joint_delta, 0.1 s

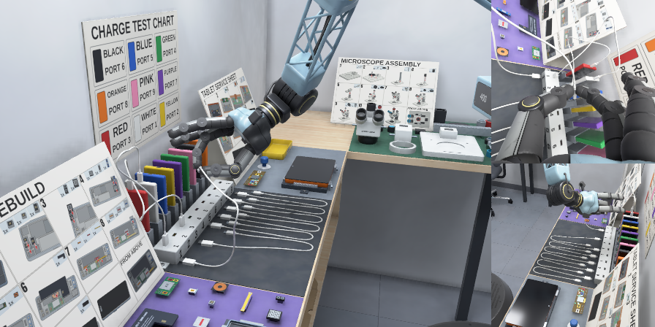R joints -30 61 -43 118 -41 -74 82, 804 86 190, 71 49 -51, 70 -35 63, 0, tips 0 -10 173, 30 95 177, 0 13 176, -30 94 176. Torso joints 597. Base. Camera 640 1054 574, 7 -93 -36, -100 -8 1

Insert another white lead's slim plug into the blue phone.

R507486535516572512541500t500518491i500500500m500467481r500501499 B500500500
